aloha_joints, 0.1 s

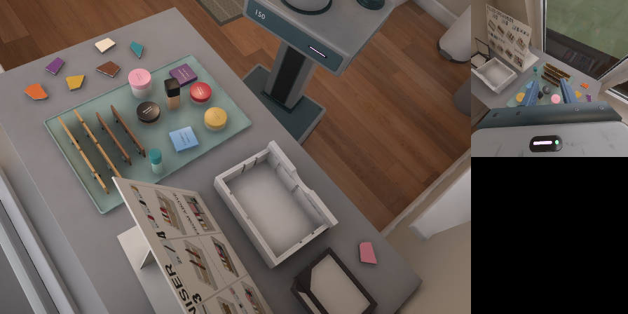R joints 39 -7 6 130 71 41 70, 488 -119 369, 77 22 -60, 36 -92 13, 43. Torso joints 530. Camera 904 291 721, -44 -18 -88, -60 78 14
[0.688, -0.122, 0.099, 2.270, 1.246, 0.710, 1.222, 0.39, 0.530]

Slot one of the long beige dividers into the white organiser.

[0.676, -0.090, 0.170, 2.201, 0.981, 0.620, 1.446, 0.28, 0.530]
